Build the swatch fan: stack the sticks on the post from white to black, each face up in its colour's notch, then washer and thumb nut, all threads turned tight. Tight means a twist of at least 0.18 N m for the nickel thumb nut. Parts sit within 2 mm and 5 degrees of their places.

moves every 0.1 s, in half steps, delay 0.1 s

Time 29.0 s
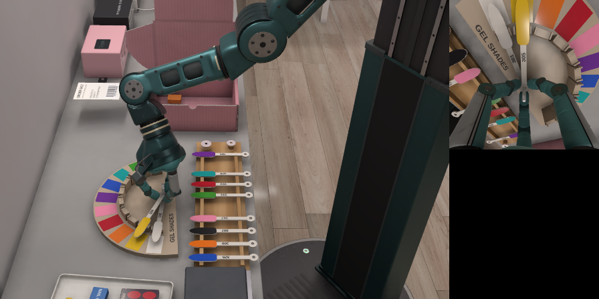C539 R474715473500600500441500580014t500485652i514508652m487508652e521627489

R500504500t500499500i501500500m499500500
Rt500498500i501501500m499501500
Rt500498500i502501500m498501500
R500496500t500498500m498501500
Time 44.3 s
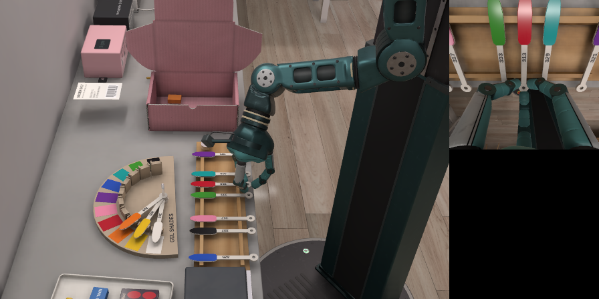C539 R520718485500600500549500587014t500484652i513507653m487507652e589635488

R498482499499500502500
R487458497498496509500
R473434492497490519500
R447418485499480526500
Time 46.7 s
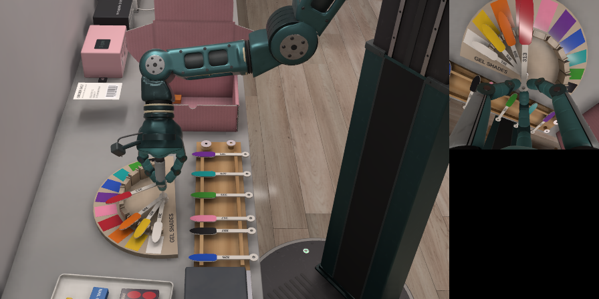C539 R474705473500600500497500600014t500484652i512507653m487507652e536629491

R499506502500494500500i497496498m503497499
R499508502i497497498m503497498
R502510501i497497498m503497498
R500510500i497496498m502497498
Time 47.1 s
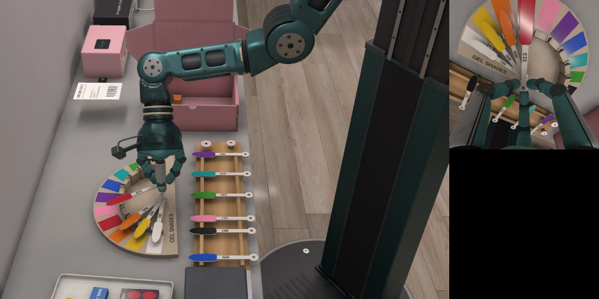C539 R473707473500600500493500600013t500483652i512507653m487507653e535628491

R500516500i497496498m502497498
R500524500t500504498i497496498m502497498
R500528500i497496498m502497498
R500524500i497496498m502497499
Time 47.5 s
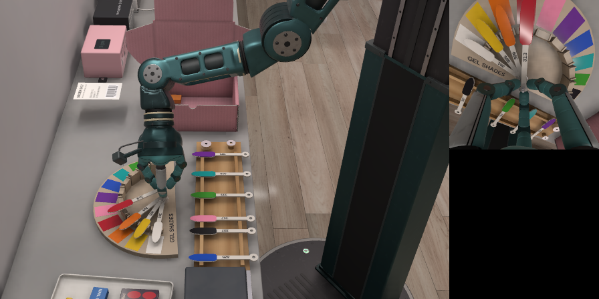C539 R474711473500600500493500600013t500484652i512507653m487507652e533627491

R500514500t500503499i497496498m502497499
R500504500i497496498m502497499
Ri497496498m503497499
Ri497497499m502497499
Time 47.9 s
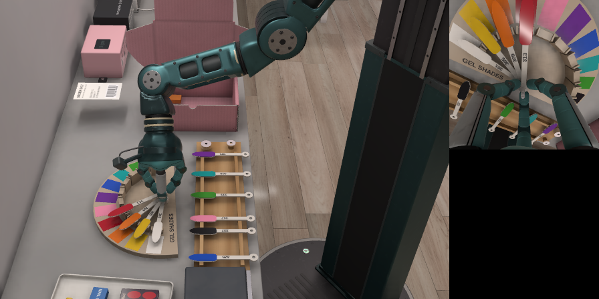C539 R474714473500600500493500600014t500484652i512507653m487508652e531626491

Ri498497499m502497499
R500502500t500501499i499499499m501499499
Rt500499500i500500499m499500500
R500502500i501500500
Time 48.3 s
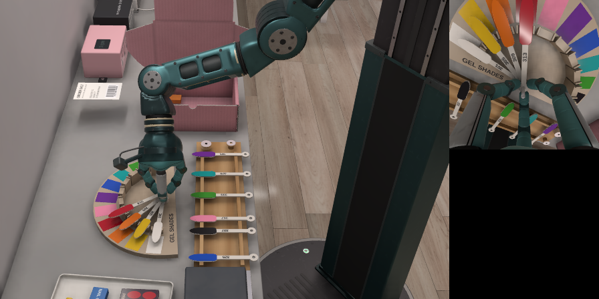C539 R474714473500600500493500600014t500483652i513507653m487508652e531626491

R500504500t500498500i501501500m498501500
R500502500t500498500i502501500m498501500
R500498500t500497500m498501500
R500494500
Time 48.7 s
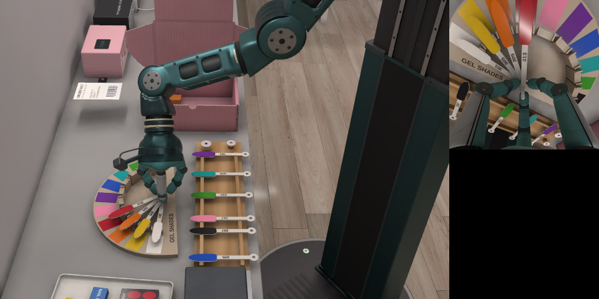C539 R474714474500600500493500600018t500481652i514508653m485509652e531626491

R500488500t500499500i503502500m499501500
R501470498t500501500
R503450500500500503500i502501500
R521448494498506511500
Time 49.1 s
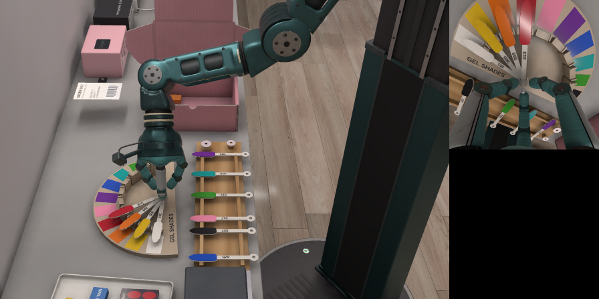C539 R473709473500600500493500600022t500480652i517510653m484509652e533627491

R543458487493514520500
R574472479489524525500
R607486469486536525500t500499501
R629502461484544515500
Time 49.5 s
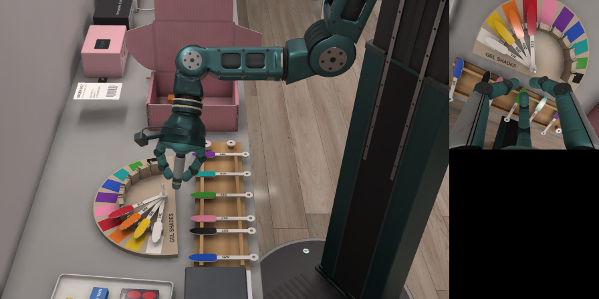C539 R485701470484599495507506600022t500481652i517510653m483510652e555635491

R632518458487546497500
R622534461495544482500
R605550465504538471500
R575550475507528471500
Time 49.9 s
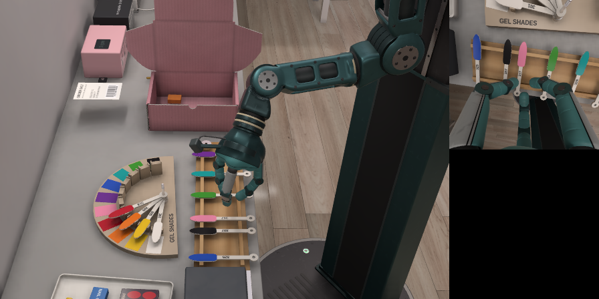C539 R513706461488599495539510592023t500480653i517510653m483510652e587635494

R539534486506516481500
R515518495504506490500
hold
hold
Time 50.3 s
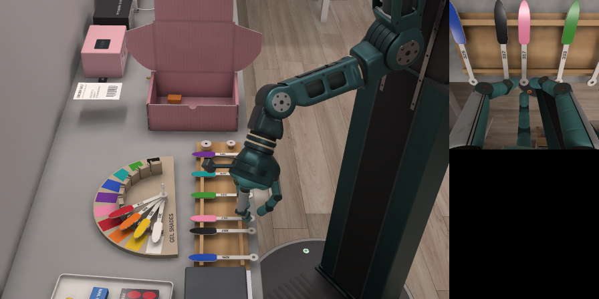C539 R521713459500600500549500587023t500480653i517510653m483510652e588635497

R500500500500500500500
hold
hold
R497508500
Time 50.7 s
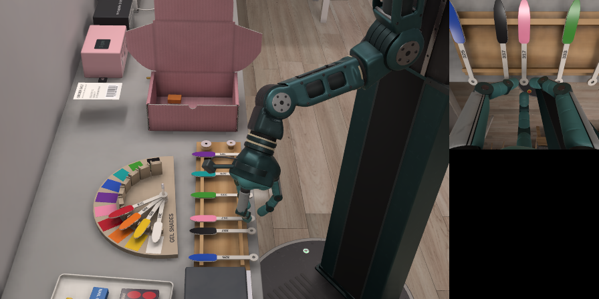C539 R521713459500600500549500587023t500480653i517510653m483510652e588635497

R498516499
R498520499
R500518500
R500514500
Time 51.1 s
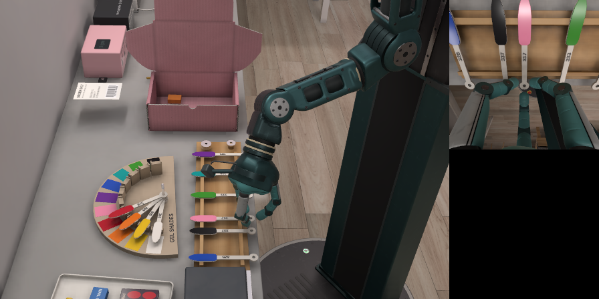C539 R520716458500600500549500587023t500480653i517510653m483510652e587635497

R500510500
hold
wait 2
Rt500506500i495497500m504498500
hold
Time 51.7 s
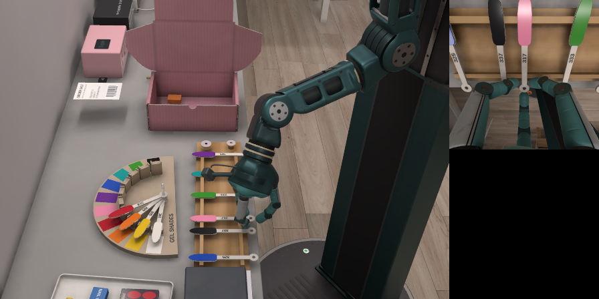C539 R520718458500600500549500587023t500480653i517510653m483510652e586636496

Rt500506500i495497500m504497500
Rt500504500m505497500
Rt500504498i495497497m504498498
Rm505497497
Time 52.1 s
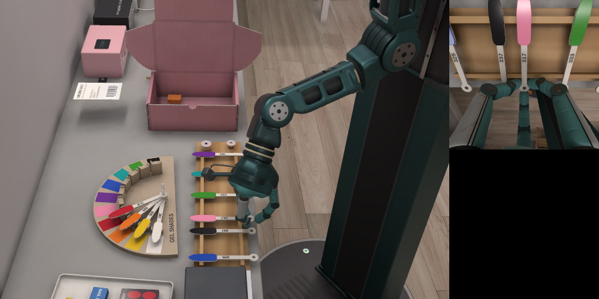C539 R520718458500600500549500587014t500485654i514508654m486508653e586636496

R500496500i494497497
R500490500499500502500
R489472498495500509500i495497498m503498498
R471448493489498519500
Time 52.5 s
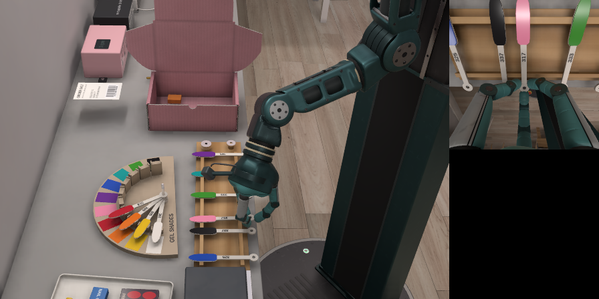C539 R520717458499600499549501587013t500485653i513508653m487507653e587635497

R447436488485494529500
R417436486485488535500
R400452493489486533500
R394474506497488524500
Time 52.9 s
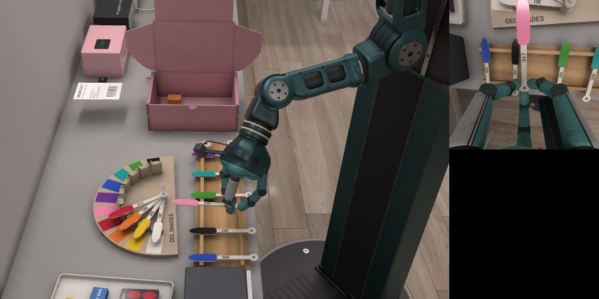C539 R508704456480597489543519588013t500485653i513508653m487508652e589635496

R397492524506488508500
R401498544515488492500
R412502558520488477500
R424508566519488466500
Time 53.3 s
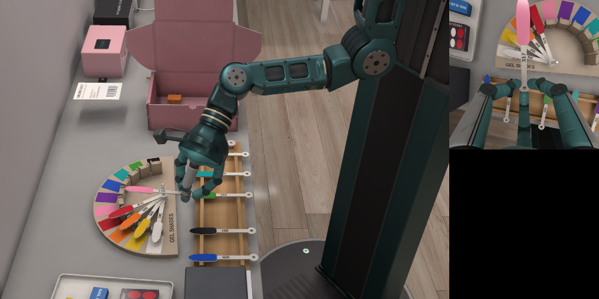C539 R486701461474596490532519593013t500485653i513508653m487508652e571637491

R446512556515492465500
R468510533508496473500
R488510514504498483500
R499508504
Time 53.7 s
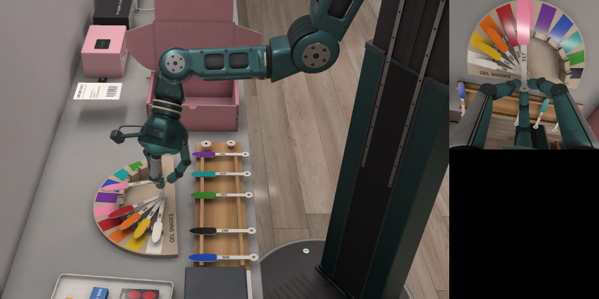C539 R474703472497600499528502596013t500485653i513508653m487508652e545632491

R503506500
R501506498
hold
R498502499
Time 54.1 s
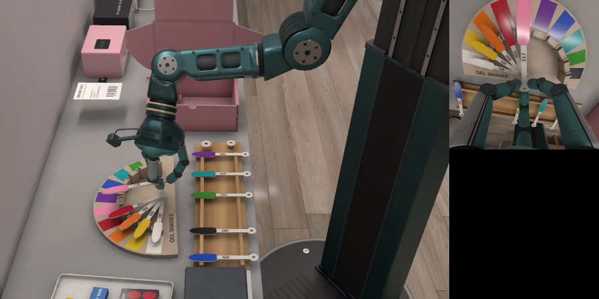C539 R474705473500600500528500596013t500485653i513508653m487508652e543632491

hold
hold
hold
R502504501500502500500
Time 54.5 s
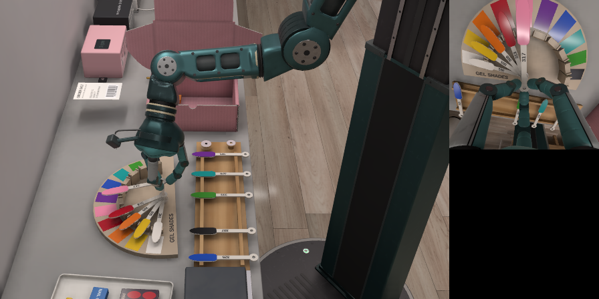C539 R474705473500600500528500596013t500485653i513508653m487508652e543632491

R500506500500504500500
R500506500
R500506500
R500508500
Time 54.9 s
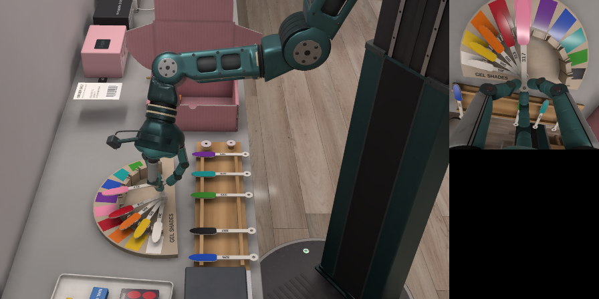C539 R474706473500600500530500595013t500485653i513508653m487508652e543632491

R500510500
R500518500
R500524500
R500524500
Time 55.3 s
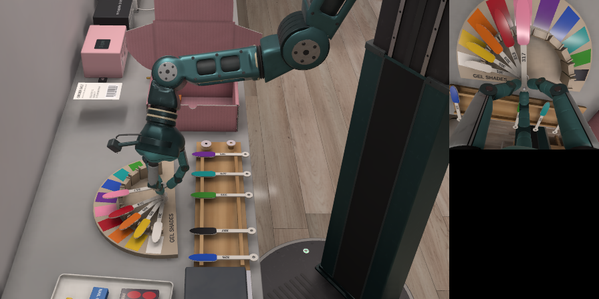C539 R474709473500600500530500595013t500485653i513508653m487508652e542631491

R500518500
R500510500
hold
hold
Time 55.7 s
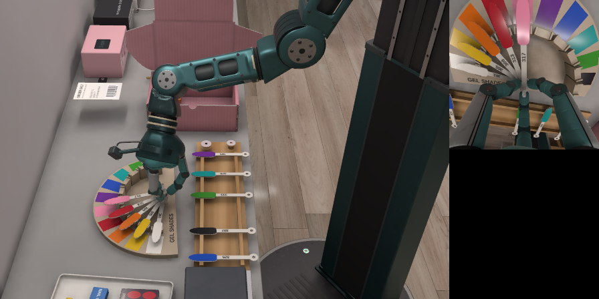C539 R474713473500600500530500595013t500485653i513508653m487508652e540631491

R500500500t500503499i496498498m503499499
R500502500t500501500i499499500m501500500
R500504500t500499500i501500500m499500500
Rt500499500i501501500m499501500
Rt500497500i502501500m498501500
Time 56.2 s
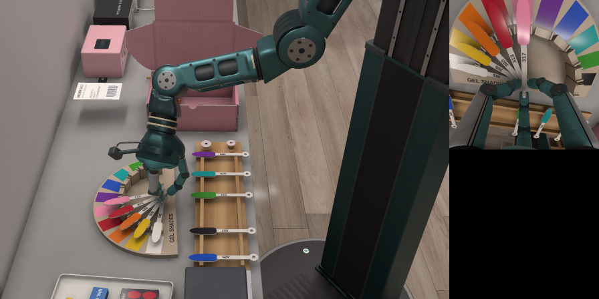C539 R474713473500600500530500595015t500485653i514508653m486508653e540630491

R500500500t500497500i502501500m498501500
R500492500t500495500i503502500m497502500
R500482500m499501500
R503462500499500504500t500498500
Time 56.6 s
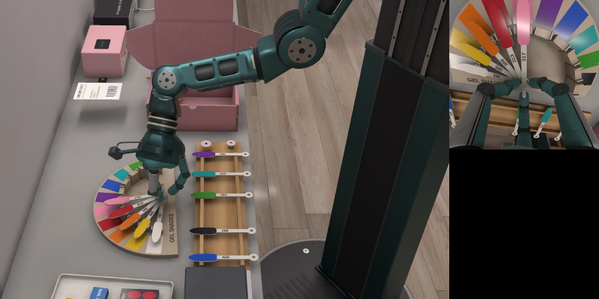C539 R474713473500600500530500595020t500482653i516509653m484509653e540631491

R509446505498502509500i500500499
R527450521497504521500
R550462541496506531500
R578480560497508537500t500501500
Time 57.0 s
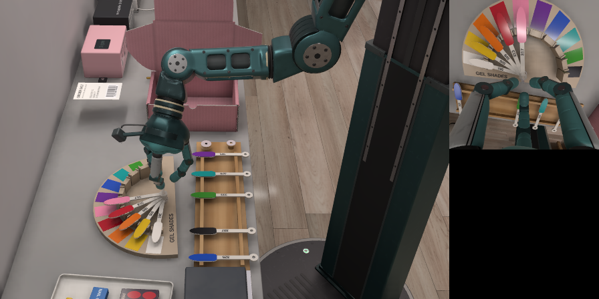C539 R476703475492600499531504595023t500480653i517510653m483510653e551634491

R594492574498512536500
R602500581503514524500
R599504581506514508500
R596516581506514487500
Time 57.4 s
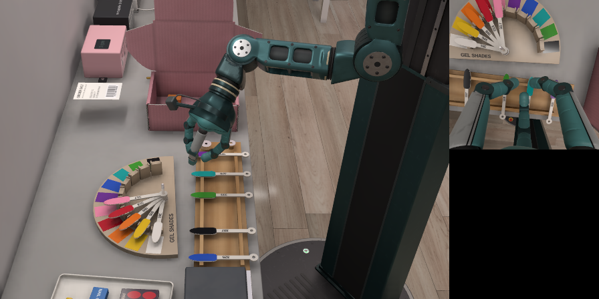C539 R494700490468595499536513592022t500481653i517510652m483510653e581636488

R592532580504514471500
R580548570499512462500
R562558557496508459500
R538546536495506469500
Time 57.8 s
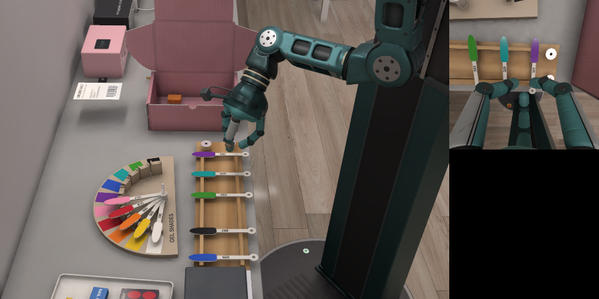C539 R515706506484599502546505588022t500481653i517510652m483510653e584636483

R515526516497502482500
R505510504499500492500
hold
R501500498
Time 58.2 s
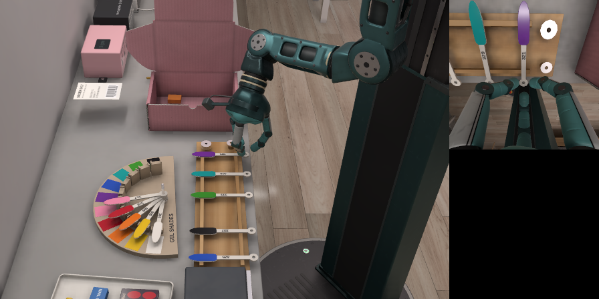C539 R520713511500600500549500587022t500481653i517510652m483510653e578637486

hold
R500502500
R500508500
R500516500
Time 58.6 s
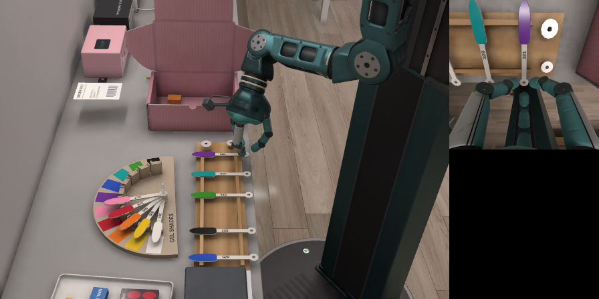C539 R520713511500600500549500587022t500481653i517510652m483510653e578637486

R500518500
R500518500
R500514500
R499510502
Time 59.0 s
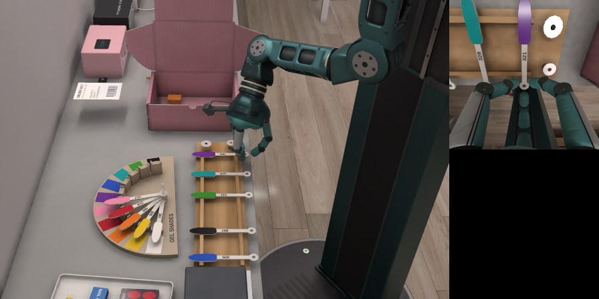C539 R520717511500600500549500587022t500481653i517510652m483510653e577637487

hold
hold
hold
Rt500506500i496498500m505497500
hold
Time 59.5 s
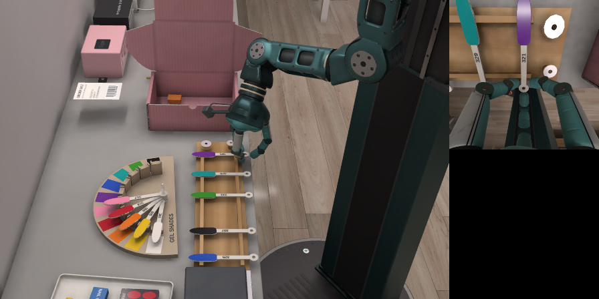C539 R520718511500600500549500587022t500481653i517510652m483510653e577637488

Rt500506500i496498500m505497500
Rt500501500
Rt500504498i495497498m505497497
Ri495497497
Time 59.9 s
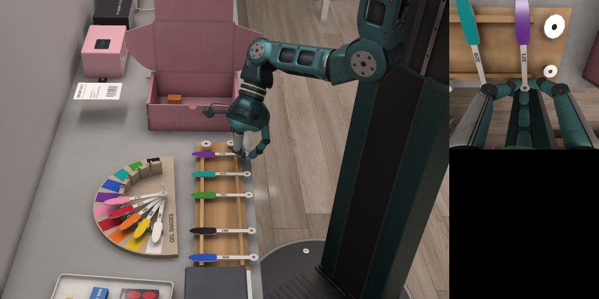C539 R520718511500600500549500587014t500485653i515509653m487508654e577637488

R498496499
R498490499500502503500
R492472491502502510500
R479448479506502521500
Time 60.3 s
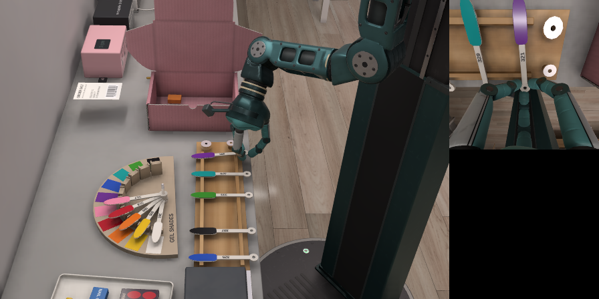C539 R520716511498600500550501587013t500486653i515508652m488507652e577637487

R458434460506502532500
R432434438503502540500
R414448425497504534500
R404472421490504523500
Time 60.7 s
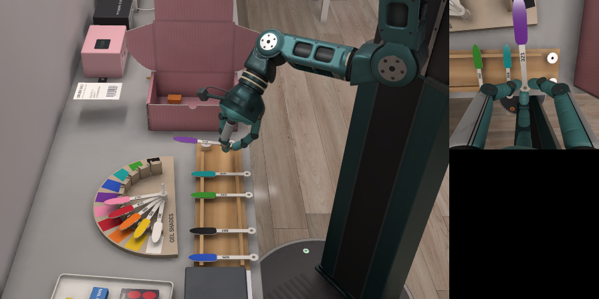C539 R508703500475597504550510586013t500486653i515508652m488507652e587635482

R398490422488504508500
R394498421489504488500
R398504422494504473500
R409510428499504462500
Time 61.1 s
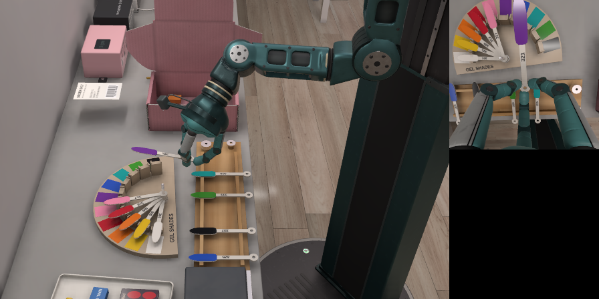C539 R486700483475597498553515584013t500486653i515508652m488507652e578637490

R433514446502502464500
R461512469502502473500m503499499
R485510487500500484500
R497508497500500494500
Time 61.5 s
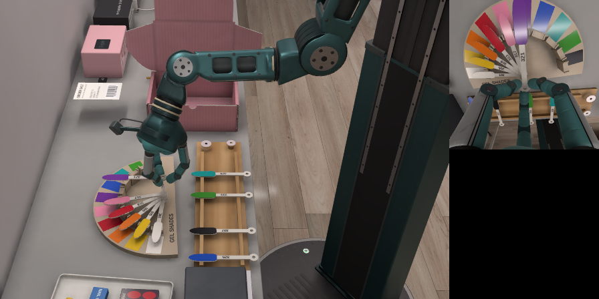C539 R474704473499600500557501582013t500486653i514508652m488507652e551634490

R502508501
R500506500
hold
hold
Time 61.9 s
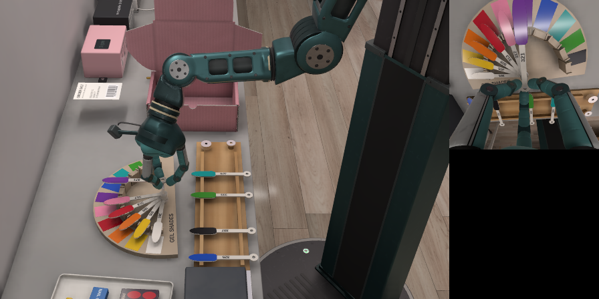C539 R474705473500600500556500583013t500486653i514508652m487507653e548633490

R500502500m504499498
hold
R502500501
hold
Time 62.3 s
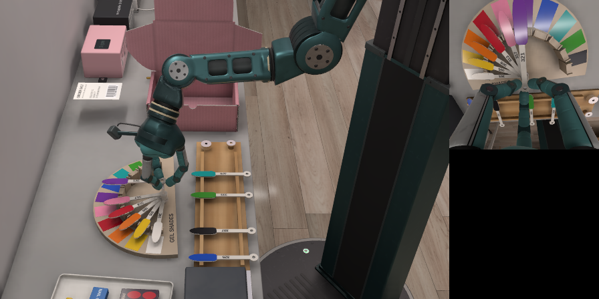C539 R474705473500600500556500583013t500486653i514508652m487507652e548633490

hold
R498502499500508500500
R500506497500514500500
R501508498
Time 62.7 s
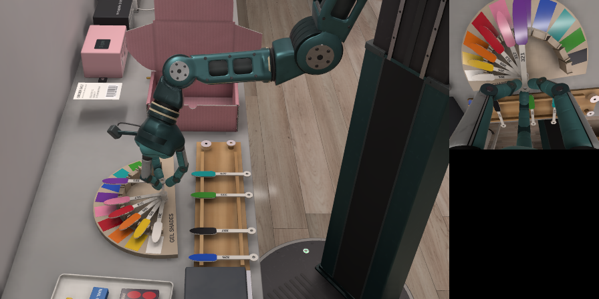C539 R474706473500600500560500580013t500486653i514508652m487507652e548633490

R502508501500504500500
R500508500m504499499
R498510499m504499499
R500516500m504499499
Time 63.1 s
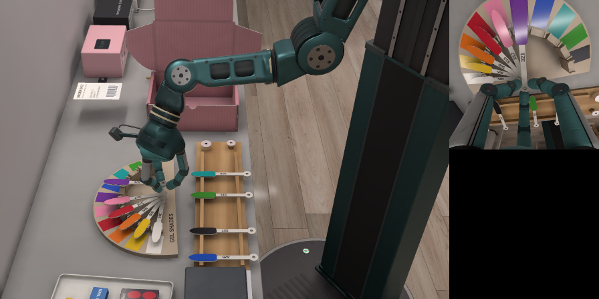C539 R474708473500600500562500578013t500486653i514508652m487507653e549634490

R500520500m504499498
R500518500m504499498
R500516500m504499498
Rm504499499
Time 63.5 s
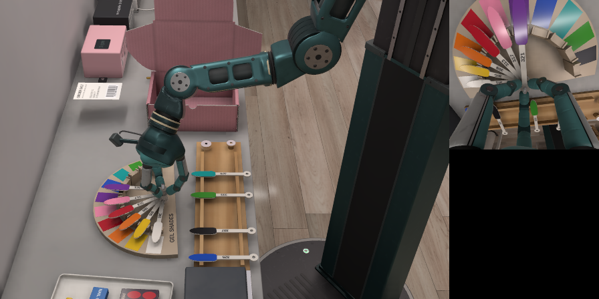C539 R474712473500600500562500578013t500486653i514508652m487507652e547633490

R500502500m504499499
Rm504499499
Rm504499498
Rt500502499i497498499m503499499
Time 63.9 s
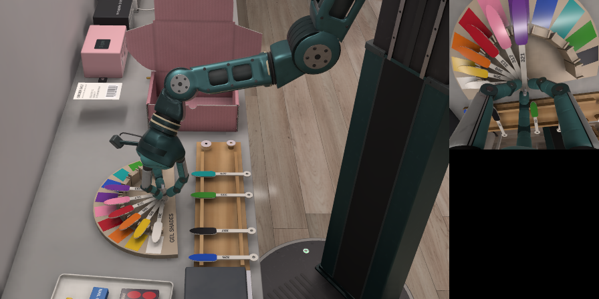C539 R474712473500600500562500578013t500486653i514508652m487507653e547633490

R500502500t500501500i499499500m501500500
Rt500499500i501500500m499500500
R500502500t500499500i501501500m499501500
R500502500t500498500i502501500m498501500
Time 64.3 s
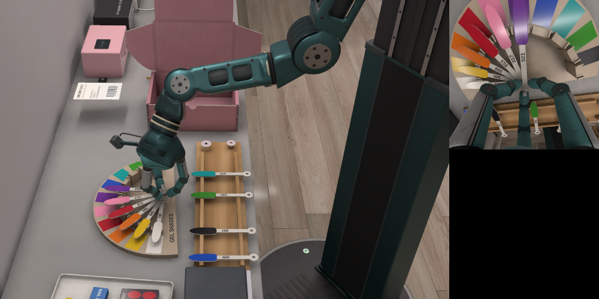C539 R474713473500600500562500578015t500485653i515509653m487508653e547633490

Rt500497500m498501500
R500498500t500495500i503502500m497502500
R500492500t500495500i501501499
R500482500i500500499
